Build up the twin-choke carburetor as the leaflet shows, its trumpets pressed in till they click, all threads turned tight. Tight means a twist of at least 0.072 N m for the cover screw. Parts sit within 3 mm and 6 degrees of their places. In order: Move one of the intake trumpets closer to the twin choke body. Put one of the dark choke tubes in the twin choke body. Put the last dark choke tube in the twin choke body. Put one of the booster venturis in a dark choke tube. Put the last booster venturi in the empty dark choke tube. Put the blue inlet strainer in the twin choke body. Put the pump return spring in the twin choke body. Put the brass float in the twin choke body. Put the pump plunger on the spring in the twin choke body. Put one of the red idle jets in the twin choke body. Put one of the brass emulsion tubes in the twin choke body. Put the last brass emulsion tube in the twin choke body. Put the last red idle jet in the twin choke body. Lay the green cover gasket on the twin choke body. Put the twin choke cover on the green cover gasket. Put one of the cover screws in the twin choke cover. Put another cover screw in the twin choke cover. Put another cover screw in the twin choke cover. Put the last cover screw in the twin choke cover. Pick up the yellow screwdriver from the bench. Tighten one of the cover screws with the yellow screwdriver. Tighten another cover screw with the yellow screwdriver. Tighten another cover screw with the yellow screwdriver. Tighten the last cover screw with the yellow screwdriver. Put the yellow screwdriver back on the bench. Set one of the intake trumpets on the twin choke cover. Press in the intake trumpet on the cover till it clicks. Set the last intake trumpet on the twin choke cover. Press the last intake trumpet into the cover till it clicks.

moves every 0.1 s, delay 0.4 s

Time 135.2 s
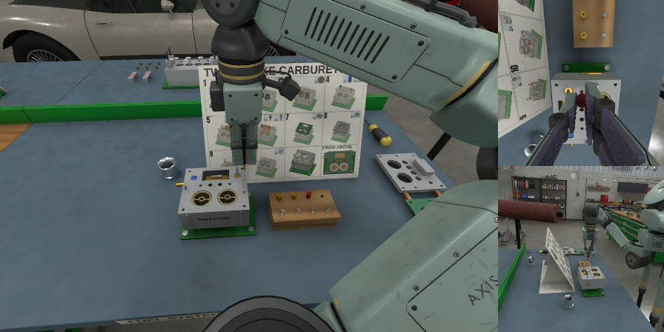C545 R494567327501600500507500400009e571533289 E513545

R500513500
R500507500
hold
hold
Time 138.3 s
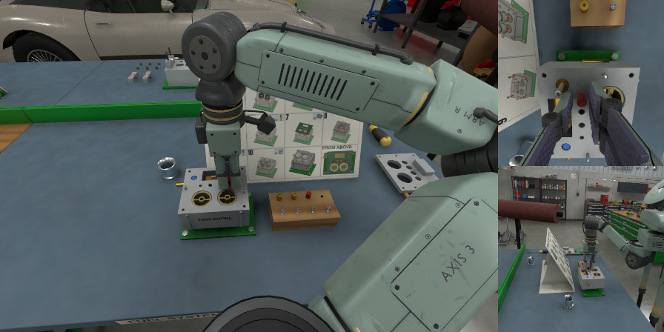C545 R490581327500600500507500400020e571538293 E513545

R539507502500505500500e522516477
R544516502500506500500e525522473
R544521502500506500500e523524473
R544525502500506499500e520522471
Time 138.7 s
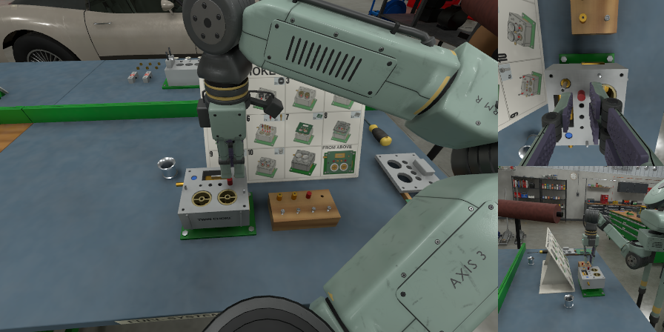C545 R493573327500600500505500400020e572536290 E513545

R538524502500505499500e514507466
R531521501500504499500e509501470
R522517501500503499500e507505481
R513514501500502500500e505508491
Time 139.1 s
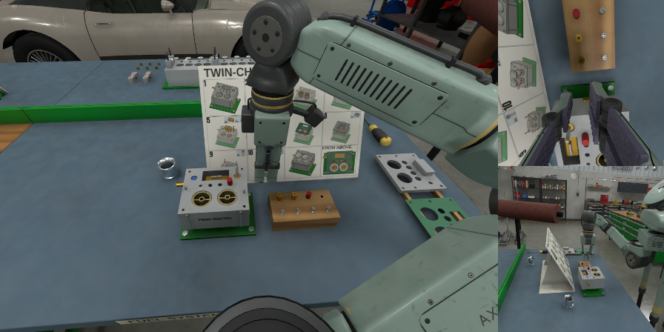C545 R513580328499600500496500400020e584547276 E513545

R506510501
R502504500
hold
hold
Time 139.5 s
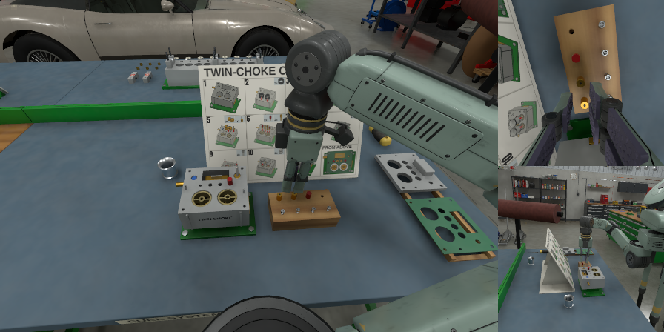C545 R524588329500600500491500400020e587548268 E513545

R501503499
R502507499
R502511499
R500512500
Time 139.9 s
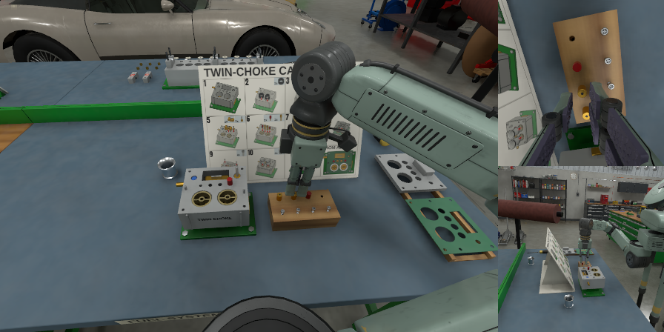C545 R526591329500600500490500401020e588550266 E513545

R500510500
R500508500
hold
hold
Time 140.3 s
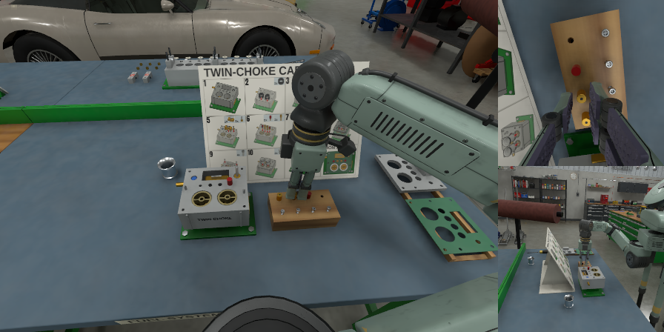C545 R527595328500600500490500401020e589553266 E513545

R500500500500501500489
hold
R500500500500500500500
hold
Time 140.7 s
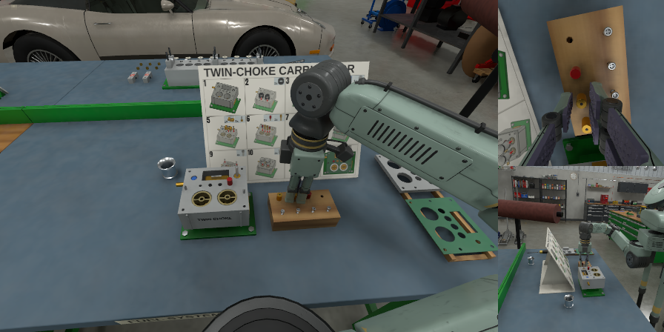C545 R527597328500600500490500401020e589554266 E513545

R500500500500500500496
hold
hold
hold
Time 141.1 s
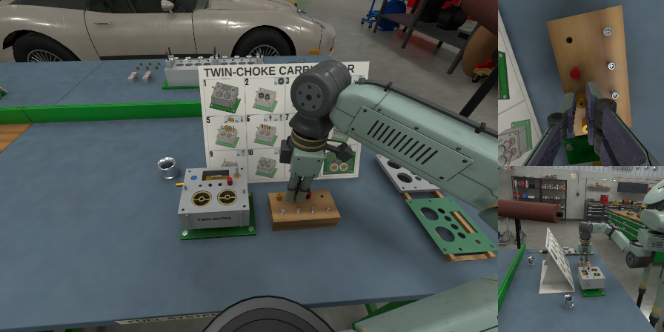C545 R527597328500600500489500401011e589554266 E513545

R500496500
R500492500
R500488500e498492499
R500486500e497490499
R500484500
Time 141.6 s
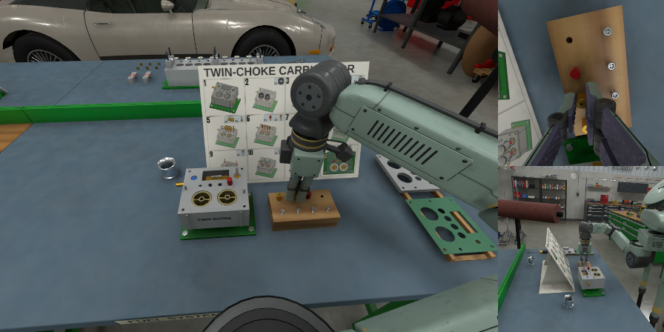C545 R527597328500600500489500401010e589554266 E513545

R500482500
R499479500
R496477500
R485473500500501500500e490479508
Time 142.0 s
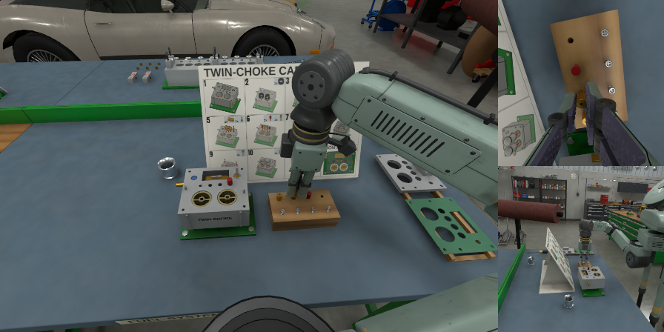C545 R527592328500600500489500401010e589551266 E513545

R473470499500502500500e485473513
R462469498500503500500e480469519
R456471498500503500500e478472524
R453474499500502500500e478482534
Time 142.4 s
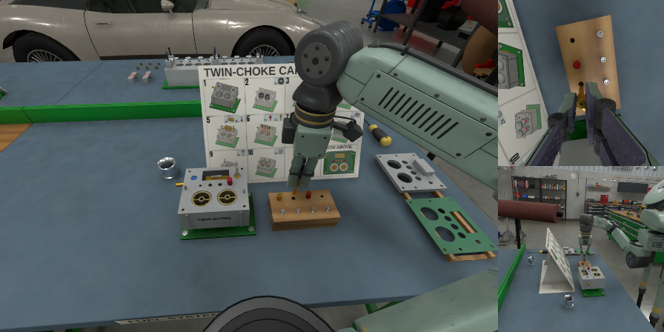C545 R525582328500600500489500401010e586545267 E513545

R453478499500502501500e476487536
R456485498500502501500e477493536
R459492498500502501500e478496533
R467500499e483502529
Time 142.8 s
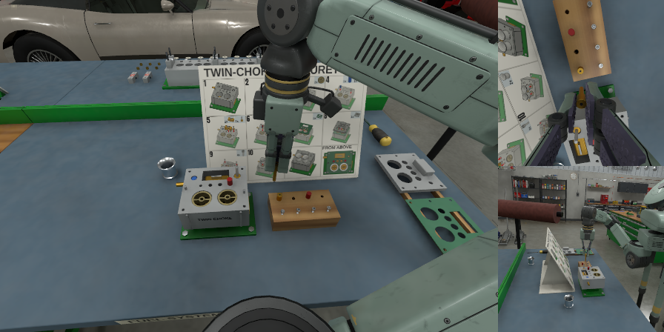C545 R509569328501600500485500401010e577533278 E513545

R476506499500501500500e487507525
R485513499500501500500e494509517
R492519500
R497518500500501501500
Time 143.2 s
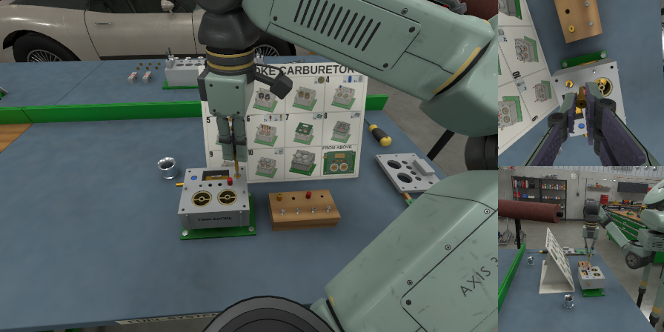C545 R490564327500600500482500402010e567531292 E513545

R500514500
R500507500
hold
hold
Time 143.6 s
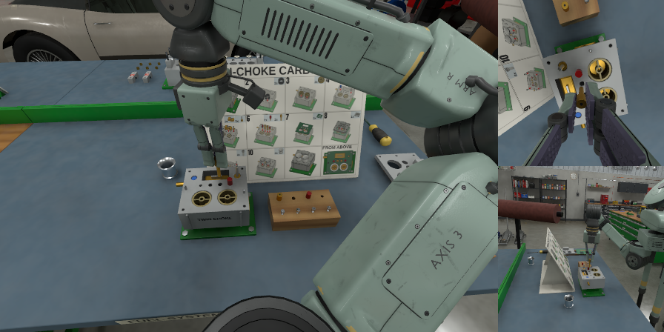C545 R484570326500600500481500402010e566534297 E513545

hold
R501501499
hold
R500503499
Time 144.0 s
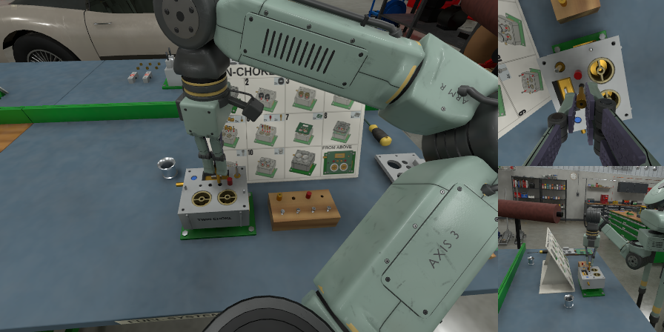C545 R484572326500600500481500402010e566535297 E513545

R500505500
R500507500
R500508500
R500508500
R500507500
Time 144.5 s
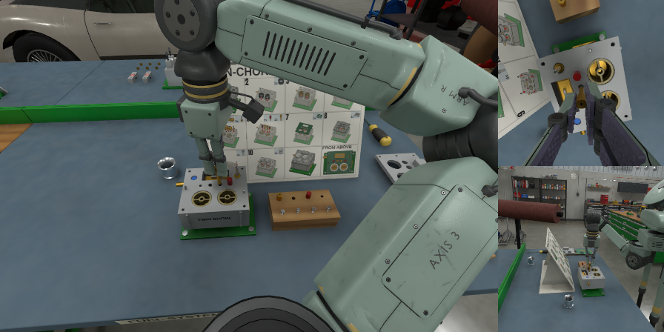C545 R484574326500600500481500402010e567536297 E513545

R500507500
R500508500e501500499
R500508500
R500507500
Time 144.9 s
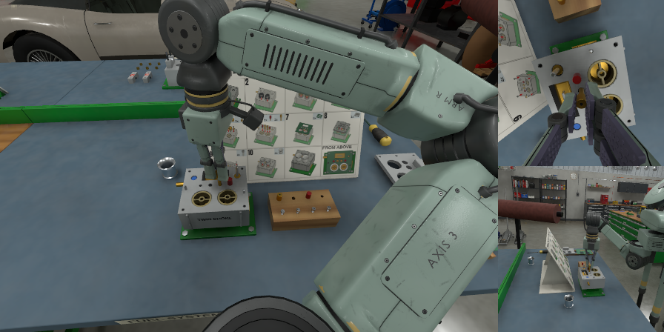C545 R484577326500600500481500402010e567537298 E513545

R500506500
R500505500
R500503500
hold
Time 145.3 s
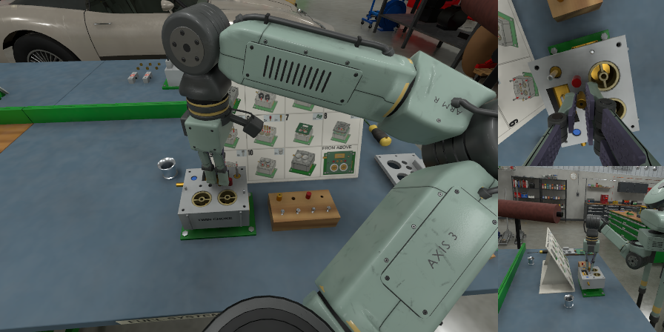C545 R484581326500600500481500402010e568538298 E513545

hold
R500500500500500500510
hold
hold
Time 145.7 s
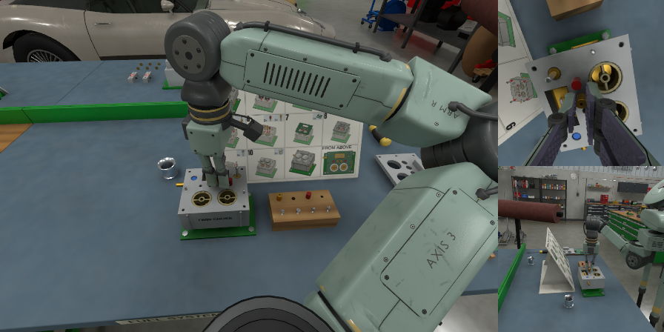C545 R484582326500600500481500402010e568539298 E513545

hold
R500499500
R500492500
R501484500
R506480500
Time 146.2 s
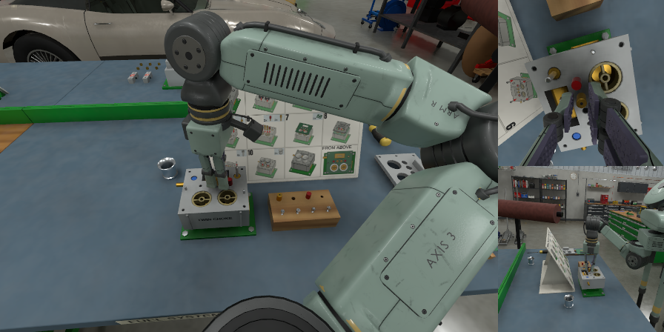C545 R484582326500600500481500402021e568539298 E513545

R513481500
R525488501e513503484
R536497502e520511479
R543507502e525520476
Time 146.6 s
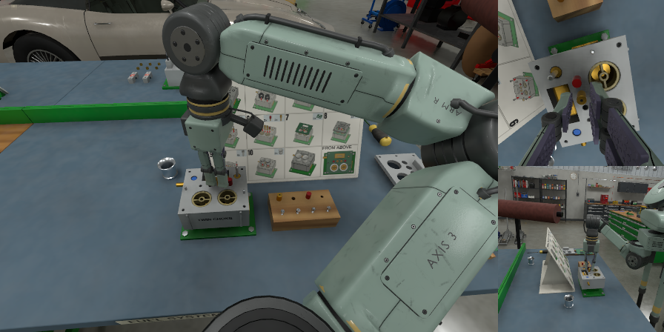C545 R485578326500600500481500402021e568538297 E513545

R544515502e525522473
R541522502e522513466
R535526501e518511469
R527526501e514513477
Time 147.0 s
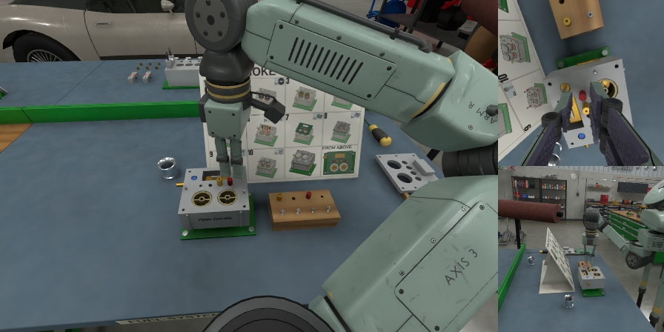C545 R497574327499600500481500402021e576542289 E513545

R519523501e509508482
R512519501e505500485
R506514500e502495489
R502507500e500495494
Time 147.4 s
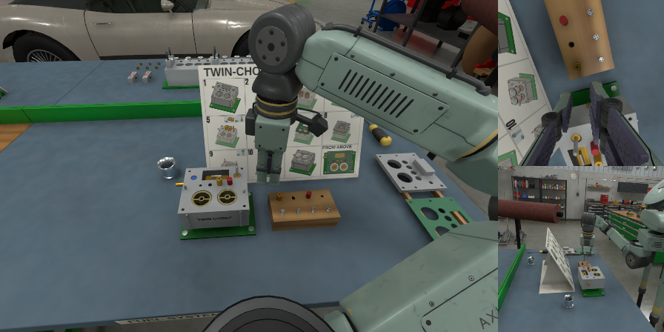C545 R513583328499600500481500402021e585549277 E513545

Re500498498
hold
hold
R499504500
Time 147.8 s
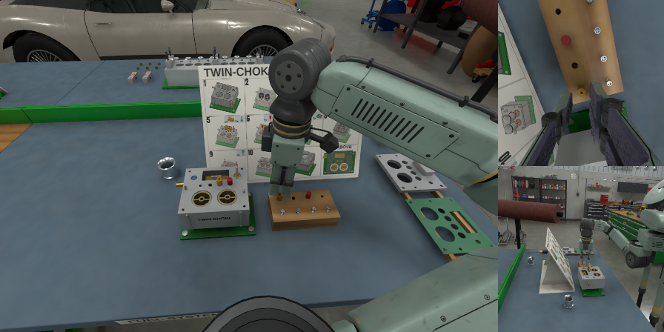C545 R518591328500600500481500402021e586548272 E513545

R499508500
R500511500
R500512500
R500510500
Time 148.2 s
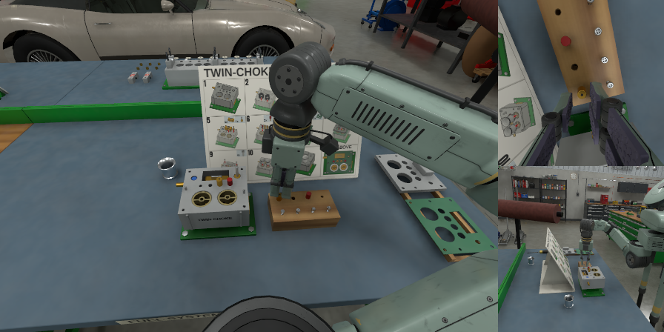C545 R518591328500600500481500402021e586549272 E513545

R500507500
R500503500
hold
hold
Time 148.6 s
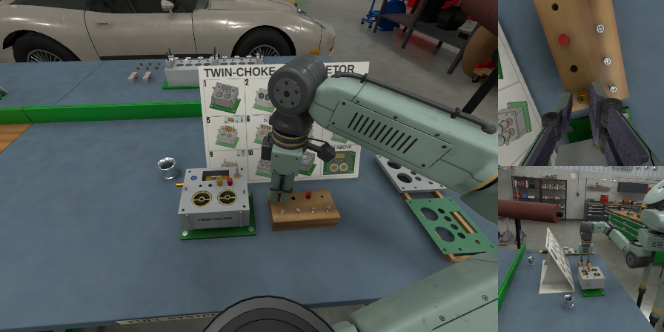C545 R518596328500600500481500402021e587551272 E513545

R500500500500500500488
hold
hold
hold
hold
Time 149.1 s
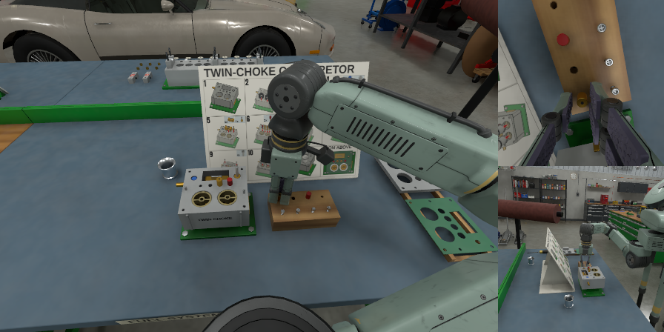C545 R518597328500600500481500402020e587552272 E513545

hold
R500500500500500500497
hold
hold
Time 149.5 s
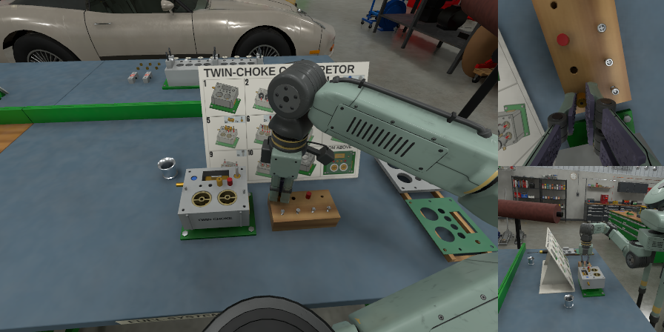C545 R518597328500600500481500402010e587552272 E513545

hold
hold
R500497500
R500492500
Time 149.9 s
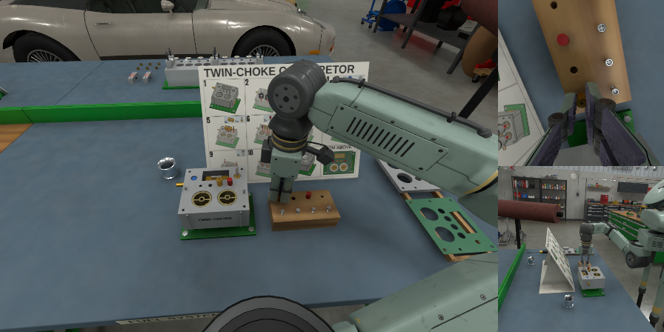C545 R518597328500600500481500402010e587552272 E513545

R500488500
R500486499
R500484500e497490498
R500482500
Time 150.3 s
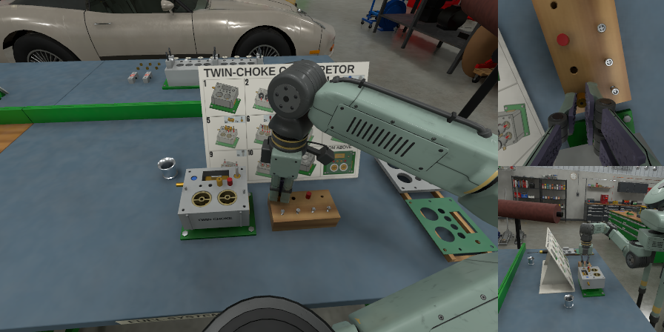C545 R518596328500600500481500402010e587551272 E513545

R499481500
R497478500
R491473500
R483468499e487477509
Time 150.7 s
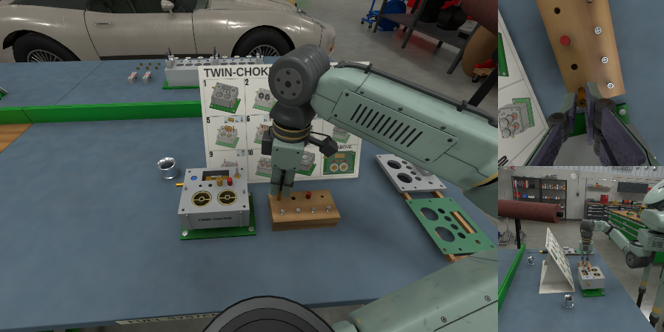C545 R518590328500600500481500402010e586547272 E513545

R475466499e482472512
R468465499e478471516
R463470499e477475521
R461479498e478488531
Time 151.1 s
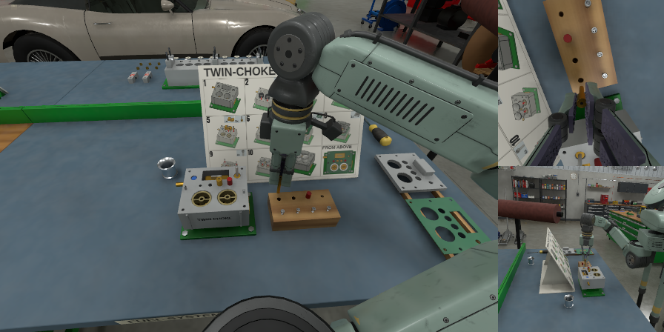C545 R515579328500600500481500402010e582541274 E513545

R457488498e478500541
R456497499e476502541
R460503499e477501534
R468508498e481507530
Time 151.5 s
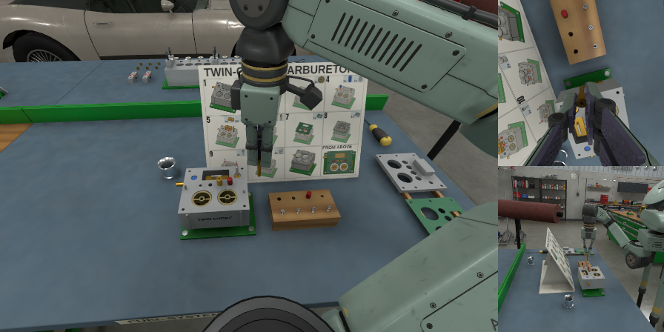C545 R503567327500600500481500402010e575532280 E513545

R479514499e489511522
R488519500
R495517500
R499513499
